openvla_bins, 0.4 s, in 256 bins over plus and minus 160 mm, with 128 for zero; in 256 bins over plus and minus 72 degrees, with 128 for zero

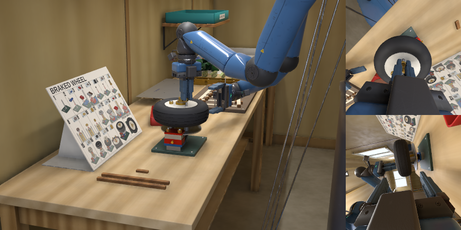R 159 -60 1756, -59 22 -77, 1 96 27, 88. L 48 -66 1546, 0 96 28, -91 12 -40, 12. Camera 556, -1 -96 -28

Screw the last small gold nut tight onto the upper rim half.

128 128 128 128 128 128 238 128 138 131 128 131 129 1
